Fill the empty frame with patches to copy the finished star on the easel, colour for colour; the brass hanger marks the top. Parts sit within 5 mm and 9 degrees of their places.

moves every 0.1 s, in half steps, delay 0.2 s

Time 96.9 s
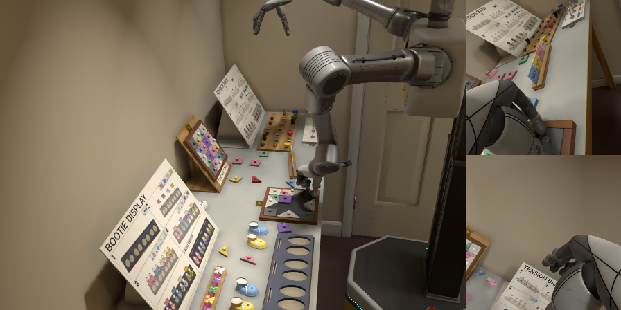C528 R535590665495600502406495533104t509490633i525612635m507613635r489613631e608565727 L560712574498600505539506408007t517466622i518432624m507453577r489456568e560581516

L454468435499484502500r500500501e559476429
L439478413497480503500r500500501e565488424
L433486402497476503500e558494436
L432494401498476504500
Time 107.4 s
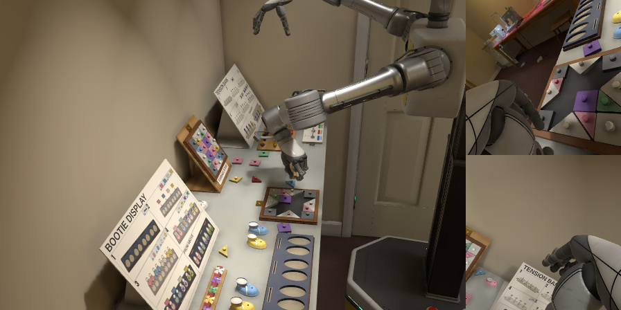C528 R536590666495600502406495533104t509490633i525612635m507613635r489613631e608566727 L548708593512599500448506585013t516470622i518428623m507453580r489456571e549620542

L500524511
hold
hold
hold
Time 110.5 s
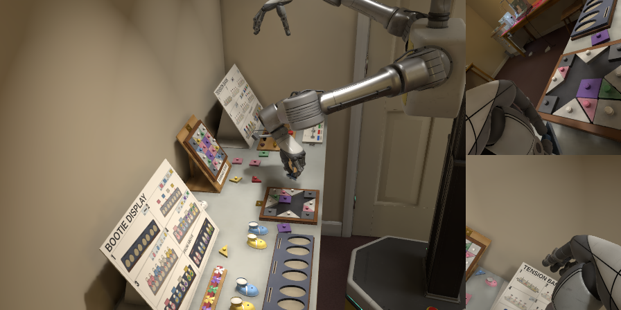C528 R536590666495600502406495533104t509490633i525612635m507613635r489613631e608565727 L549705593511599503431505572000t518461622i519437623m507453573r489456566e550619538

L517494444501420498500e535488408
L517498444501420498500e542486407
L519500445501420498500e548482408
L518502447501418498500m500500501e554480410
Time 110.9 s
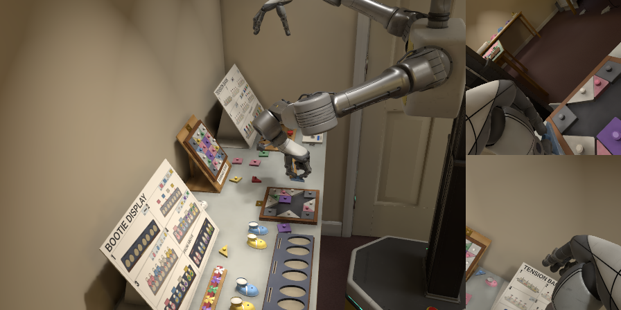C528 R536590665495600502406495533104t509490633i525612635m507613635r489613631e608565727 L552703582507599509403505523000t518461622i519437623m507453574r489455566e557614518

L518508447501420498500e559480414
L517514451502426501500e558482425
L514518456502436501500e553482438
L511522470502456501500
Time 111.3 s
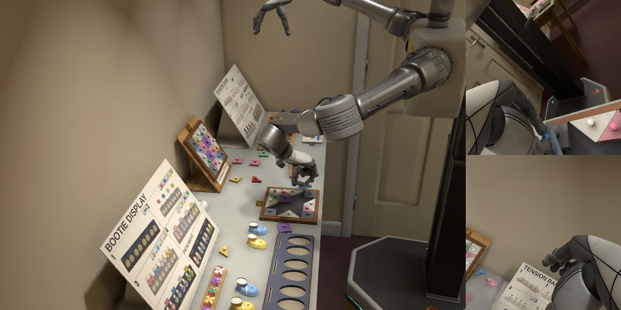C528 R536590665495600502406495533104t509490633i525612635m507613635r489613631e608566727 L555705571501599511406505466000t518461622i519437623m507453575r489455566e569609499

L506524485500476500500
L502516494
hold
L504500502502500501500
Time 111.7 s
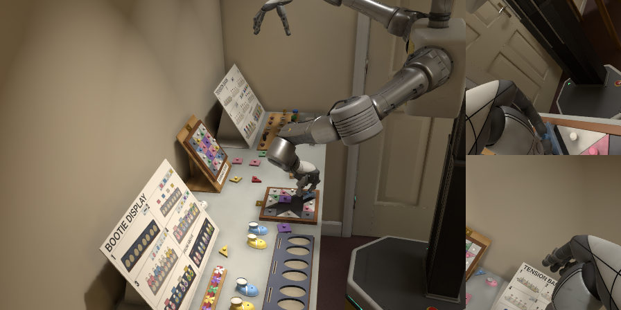C528 R536590665495600502406495533104t509490633i525612635m507613635r489613631e608566727 L556710566499599511416505447000t518461622i519437623m507453575r489455566e574609494

hold
hold
hold
L502498501
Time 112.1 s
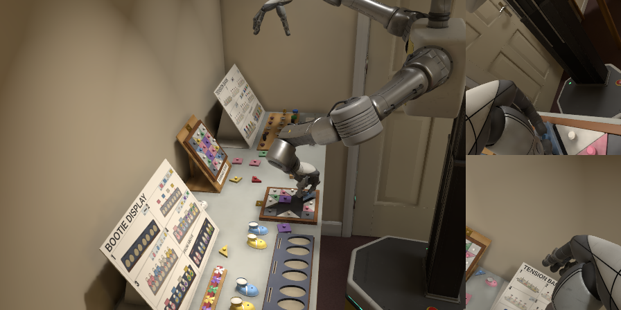C528 R536590665495600502406495533104t509490633i525612635m507613635r489613631e608566727 L556710566499599512416506446000t518461622i519437623m507453575r489455566e575609494

L501502503
L500508504
L500512504
L501514503
L504512502
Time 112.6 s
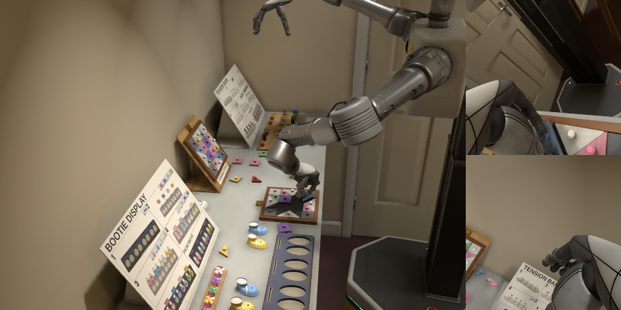C528 R536590665495600502406495533104t509490633i525612635m507613635r489613631e608566727 L556711567499599512416506447000t518461622i519437623m507453575r489455566e574610495

L506510502
L506508502
L506506502
L506502502
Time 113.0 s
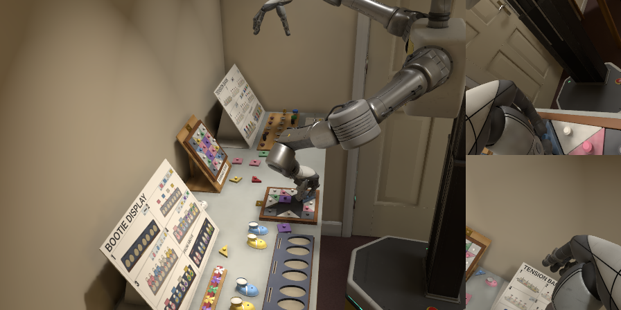C528 R536590665495600502406495533104t509490633i525612635m507613635r489613631e608566727 L556714567499599512416506447000t518461622i519437623m507453575r489455566e574612495

hold
hold
hold
Lt500499500i500501500
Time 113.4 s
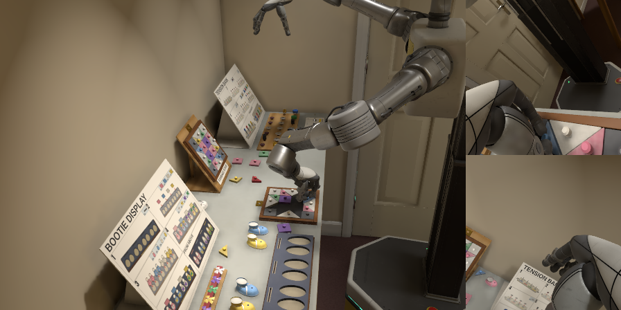C528 R536590665495600502406495533104t509490633i525612635m507613635r489613631e608566727 L556715567499599512416506447000t518461622i519437623m507453575r489455566e574613495

Lt500501500i500501500
L504496502i500499500
Lt500501500
L502498501t500501500i500498500
L502494501t500502500
L502478501t499505500i499495500m500500501r500500501
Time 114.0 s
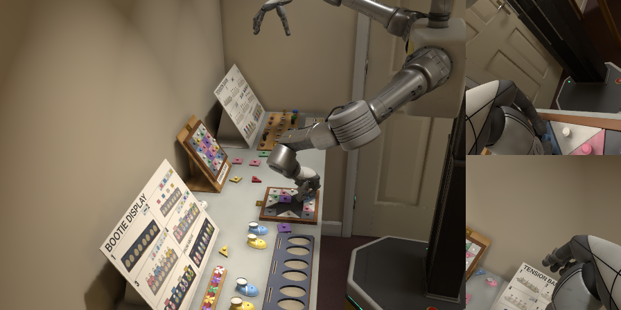C528 R536590665495600502406495533104t509490633i525612635m507613635r489613631e608566727 L556715567499599512416506447002t518463622i519436624m507453575r489455566e574613495

L498460504t499507500i499493500m500500502r500501503
L480452515498496499500t499506500m500500502r500501504
L458456532496490498500m500500502
L430470551497484497500m500500503e459508545
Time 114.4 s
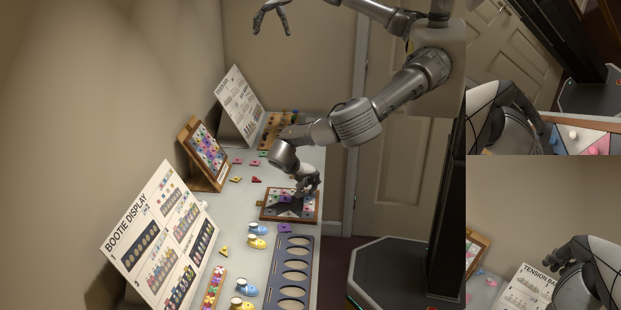C528 R536590665495600502406495533104t509490633i525612635m507613635r489613631e608566727 L555708568499599512416505446012t516469622i518429624m507453577r489456569e574609495

L407478565497480497500t500501500r500500501e447516562
L395486572496476498500e446522570
L395494572496476498500e446530579
L394496574496476498500e446530590
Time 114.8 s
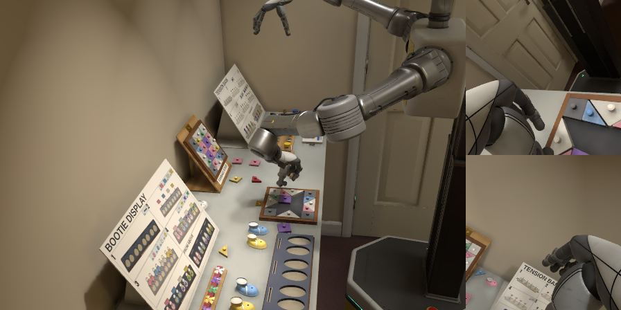C528 R535590665495600502406495533104t509490633i525612635m507613635r489613631e608566727 L536703581500600509425506434014t516471622i518428624m507453580r489457571e564612506

L394498574496476498500
L394504574496474498500
L398514571496474498500
L404522567497478501500e464538628
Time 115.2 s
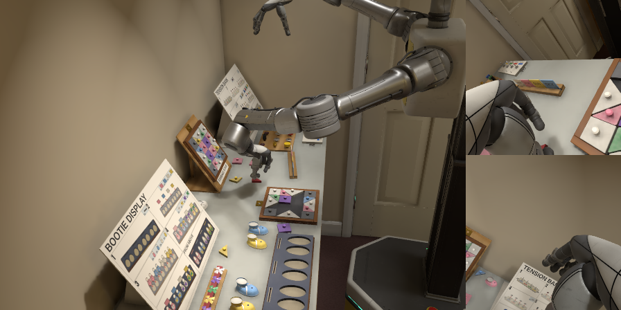C528 R536590665495600502406495533104t509490633i525612635m507613635r489613631e608565727 L513704597502600507438507422014t516471622i518428624m507453580r489457571e554619526

L416528558497480501500e472536636
L444534539497486501500
L474536519
L493524506498498504500
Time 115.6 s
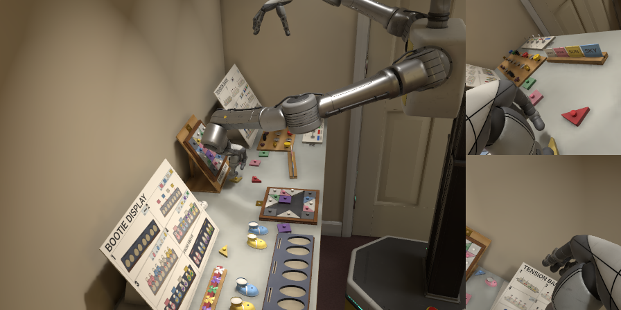C528 R535590666495600502406495533104t509490633i525612635m507613635r489613631e608565727 L495710609504600505450507414014t516471622i518428624m507453580r489457571e549626551

hold
hold
hold
hold
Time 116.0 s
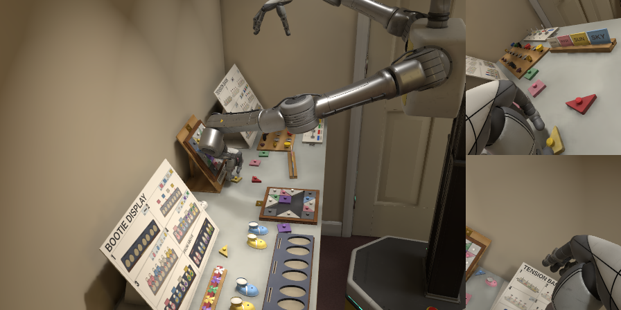C528 R536590665495600502406495533104t509490633i525612635m507613635r489613631e608565727 L493713609503600505451506413014t516471622i518428624m507453580r489457571e549628555

hold
hold
L507496499
hold
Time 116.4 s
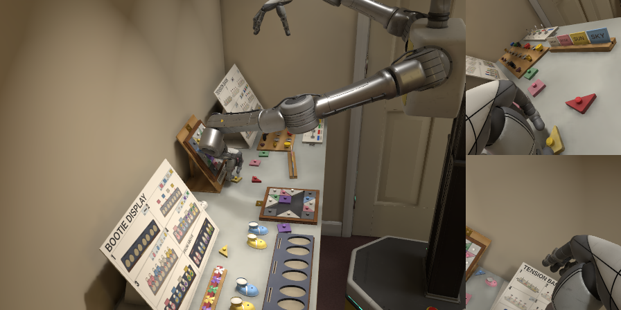C528 R536590666495600502406495533104t509490633i525612635m507613635r489613631e608565727 L493713609503600505451506413014t516471622i518428624m507453580r489457571e549628555

L506496501
hold
hold
L506506502t500497500i500504500
L506514502t501495500i501505500
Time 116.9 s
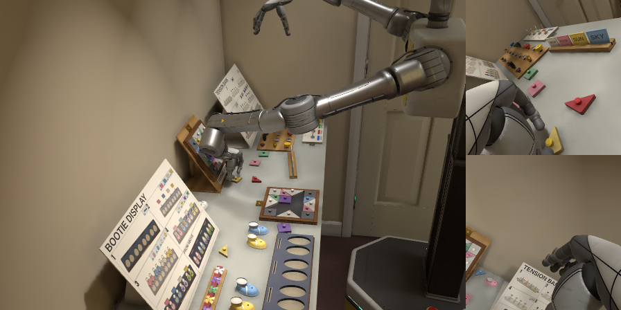C528 R536590665495600502406495533104t509490633i525612635m507613635r489613631e608565727 L494713609503600505451506413014t516471622i518428624m507453580r489457571e549628555

L506514502i501505500
L506510502t501495500i501505500
Lt501495500i500505500
L504498500t501495500i500505500
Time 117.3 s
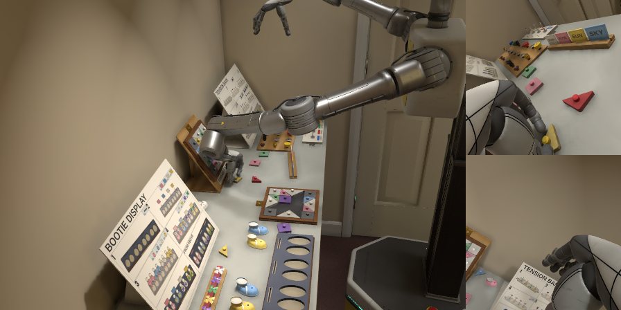C528 R536590665495600502406495533104t509490633i525612635m507613635r489613631e608565727 L494716610503600505451506413007t517466622i519433624m507453580r489457571e550631557

Lt500496500i500505500
Lt500501500i501505500
Lt500498499i500502499
Lt501495498i501503497m500500498r500500498
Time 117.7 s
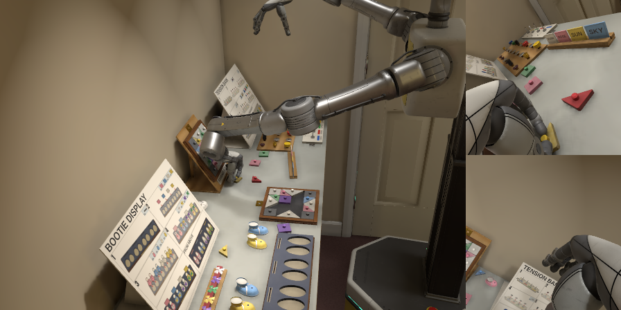C528 R536590665495600502406495533104t509490633i525612635m507613635r489613631e608565727 L494717610503600505451506413000t518462622i519438624m507453580r489457571e550631558

Li500502498m500500496r500500497
Lt500496499i500502499r500500497
Lm500500497r500500497
Lm500499497r500499497
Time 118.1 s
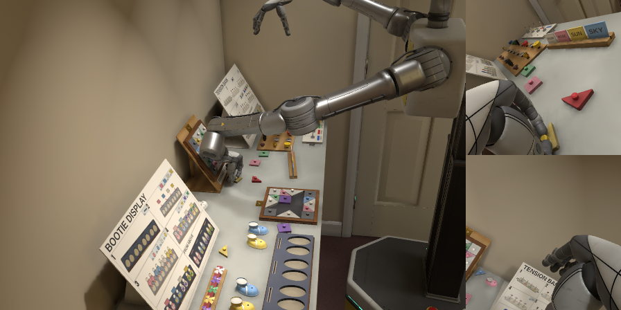C528 R536590665495600502406495533104t509490633i525612635m507613635r489613631e608565727 L494717610503600505451506413000t518462622i519438623m507453577r489456569e550631558

hold
hold
L506494501
hold
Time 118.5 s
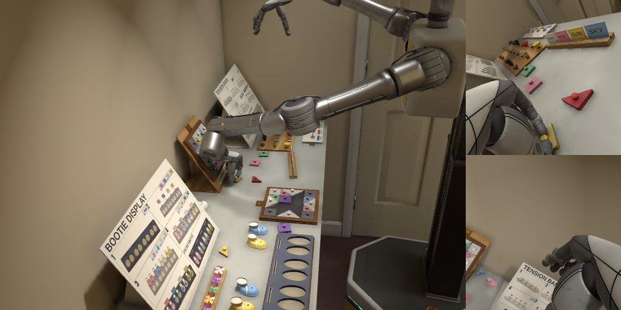C528 R536590665495600502406495533104t509490633i525612635m507613635r489613631e608565727 L494717610503600505451506413000t518462622i519438623m507452574r489456566e550631558

L504496500
hold
L504484500
L506460501
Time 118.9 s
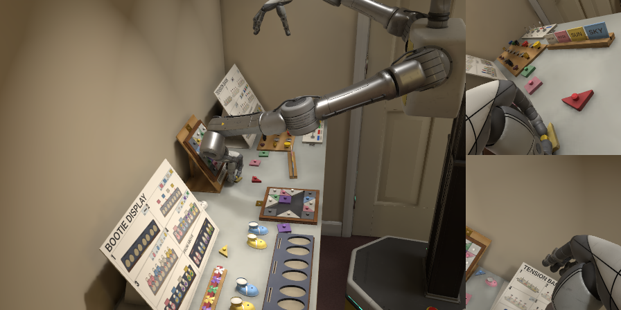C528 R536590665495600502406495533104t509490633i525612635m507613635r489613631e608565727 L494717610503600505451506413000t518461622i519438624m507452573r489456566e550631557

L516446494500496500500
L532446481500494500500e503458423
L557456464500490500500t500498499m500500501e513456394
L580466450500486500500t500498500e528456375
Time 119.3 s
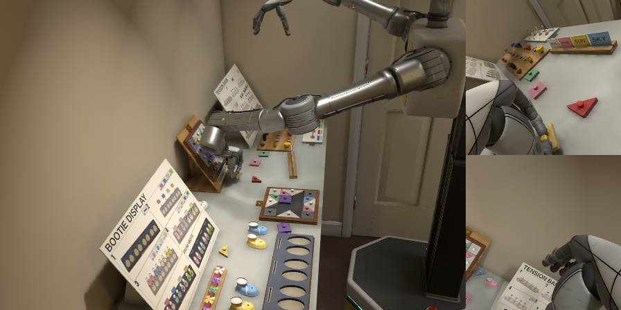C528 R536590666495600502406495533104t509490633i525612635m507613635r489613631e608565727 L495709609502600504452505412000t518461622i519438624m507452573r489456566e549624545

L597480441503484499500r500500501e538460377
L602490439503482497500i500502500e546462387
L604496440502482496500m500500501e550462399
L604500440501482498500e550464413
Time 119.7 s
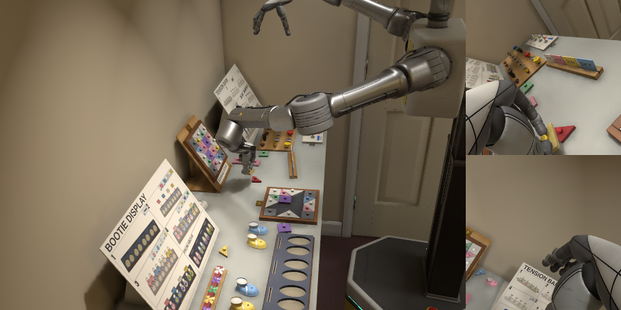C528 R536590665495600502406495533104t509490633i525612635m507613635r489613631e608565727 L512703598501600505461505408000t518462622i519438624m507452574r489456566e557613518

L602502439501482498500
L600506439501482498500
L597512441501484498500
L590516447501484498500e547476452
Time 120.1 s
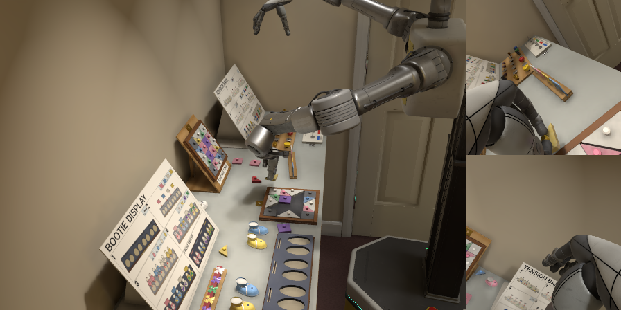C528 R536590665495600502406495533104t509490633i525612635m507613635r489613631e608566727 L533703585501600505474505403000t518462622i519438624m507453575r489455566e569605499

L569520460501488498500
L542524479500494500500
L519520491
L507508499
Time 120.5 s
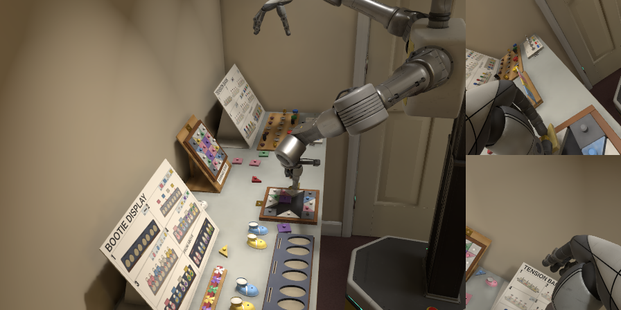C528 R536590665495600502406495533104t509490633i525612635m507613635r489613631e608566727 L550707575501600506484506401000t518462622i519438624m507453575r489455566e577601491

hold
L504498502
hold
hold
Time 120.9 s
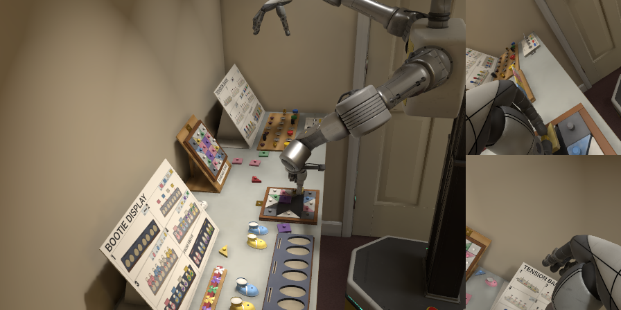C528 R535590665495600502406495533104t509490633i525612635m507613635r489613631e608566727 L551709574501600506485506401000t518462622i519438624m507452575r489455566e577602491

hold
L501500503500498500500
hold
L501500503500500500500
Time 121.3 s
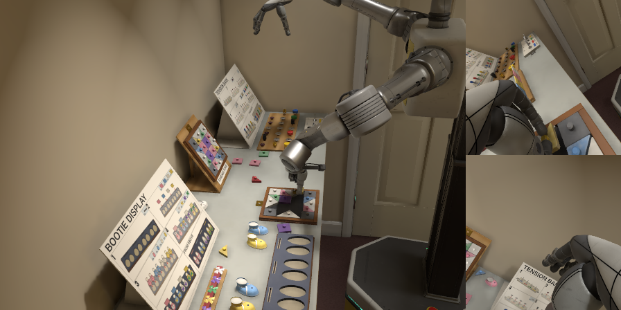C528 R536590665495600502406495533104t509490633i525612635m507613635r489613631e608566727 L551710574501600506485506401000t518462622i519438624m507452575r489455566e577602491

hold
hold
L504504502500502500500
L505510504
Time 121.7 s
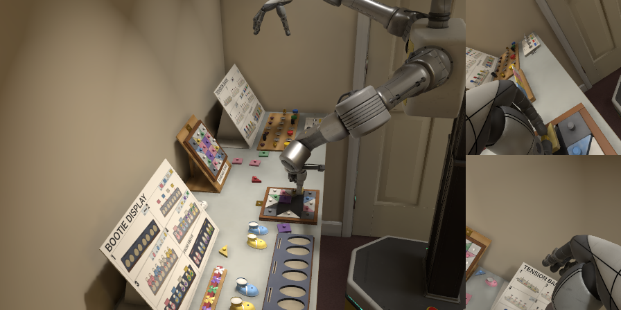C528 R536590665495600502406495533104t509490633i525612635m507613635r489613631e608566727 L551710574501600506485506401000t518462622i519438624m507452575r489455566e577602491

L505512504500502500500
L504512502
L504512502
L505510504
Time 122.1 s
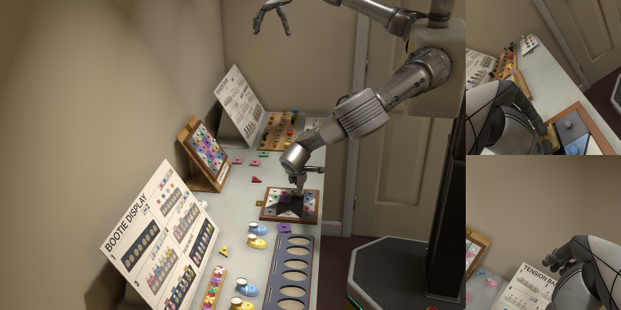C528 R536590665495600502406495533104t509490633i525612635m507613635r489613631e608566727 L551713575501600506484506402000t518462622i519438624m507452575r489455566e576604492

L507506505
L505504504
hold
hold
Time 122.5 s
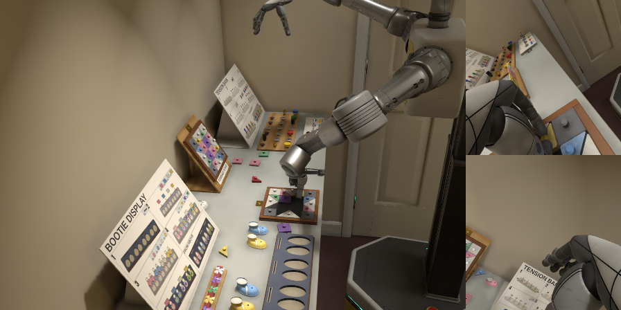C528 R536590665495600502406495533104t509490633i525612635m507613635r489613631e608566727 L551715575501600506484506402000t518462622i519438624m507452575r489455566e576606493

L504498502
hold
Lt500499500
Li500501500
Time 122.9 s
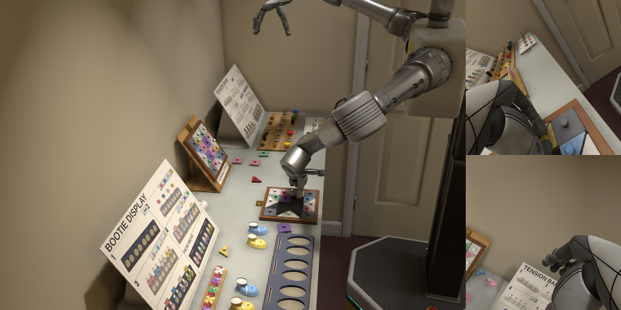C528 R536590665495600502406495533104t509490633i525612635m507613635r489613631e608566727 L552715575501600506484506402000t518462622i519438624m507453575r489455566e576606493

Lt500501500i500499500
L502496501
Lt500501500i500499500
Lt500501500i500499500
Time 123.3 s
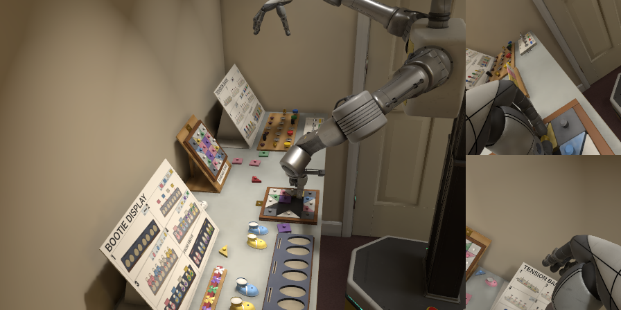C528 R536590665495600502406495533104t509490633i525612635m507613635r489613631e608566727 L552715575501600506484506402002t517463623i519437625m507452575r489455566e576606492

L503494503t499503500i499497500
L503478503t499506500i499493500m500500501r500500501
L499460506t499508499i499492499m500500502r500501503
L490454524498498499500t499505499m500500502r500501504
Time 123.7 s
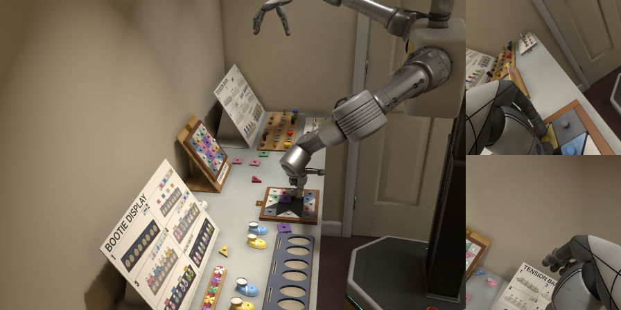C528 R536590665495600502406495533104t509490633i525612635m507613635r489613631e608566727 L551713575501600506484506402007t517466623i518433625m507452575r489456567e576605492

L477458549500496496500m499501504e472490529
L458468578499494493500r500500502e448504550
L443478602498494490500m500500502e434520574
L438488613498492490500e429528589
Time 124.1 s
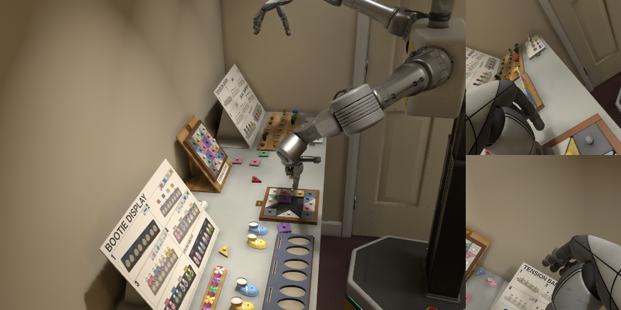C528 R536590665495600502406495533104t509490633i525612635m507613635r489613631e608566727 L546705585504600505486506401014t516471622i518428624m506453579r489457571e571602497

L437492617499492491500e432528597
L438494615499492491500
L438498615499492491500
L436504614501492492500
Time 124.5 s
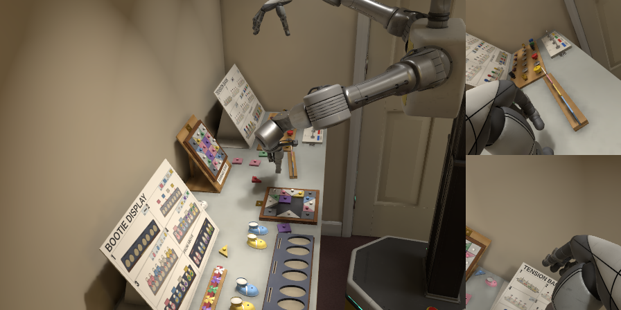C528 R535590665495600502406495533104t509490633i525612635m507613635r489613631e608565727 L532703609512599504492505400014t516471622i518427624m507453580r489456571e557608517

L437510612501492494500
L442520604501492494500e472548616
L450528592500492496500
L468534560501494498500
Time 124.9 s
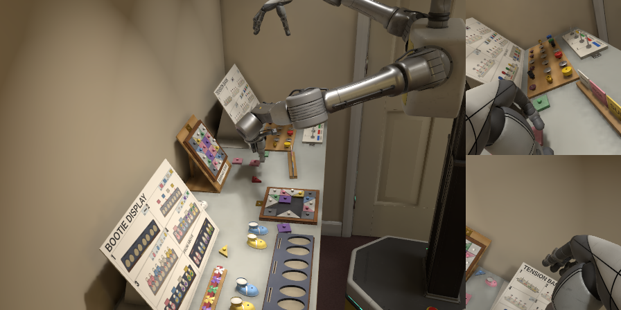C528 R536590665495600502406495533104t509490633i525612635m507613635r489613631e608565727 L519706633519598505498506400014t516471622i518427624m507453580r489456571e549618540

L485536530500496500500
L495524507
L500508500
L503500499
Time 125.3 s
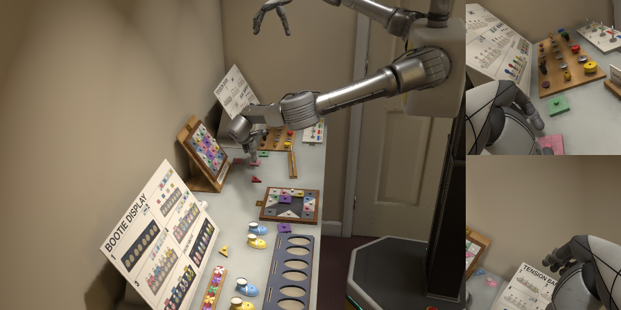C528 R536590666495600502406495533104t509490633i525612635m507613635r489613631e608565727 L514713642522598505501505400014t516471622i518427624m507453580r489456571e549625552

hold
L503500499t500499500i500502500
L503508499t501496500i501505500
L503516499
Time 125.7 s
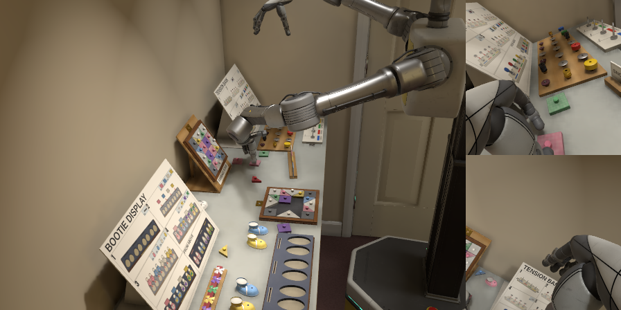C528 R536590666495600502406495533104t509490633i525612635m507613635r489613631e608565727 L514713642521598505501505400014t516471622i518428624m507453580r489456571e549626552

L503516499t501496500i501505500
L503512499t500496500i500505500
L503506499t500496500i500505500
Lt500496500i500505500
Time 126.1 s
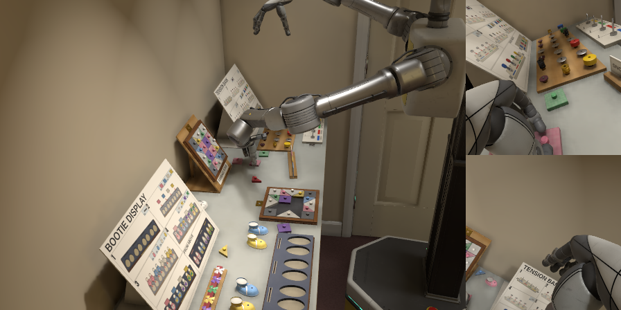C528 R536590666495600502406495533104t509490633i525612635m507613635r489613631e608565727 L514717641521598505501505400006t517466622i519434624m507453580r489456571e549628553

Lt501496501i501505500
Li501505500
Lt500499500i500502499
Lt500497498i500504497m500500497r500500497
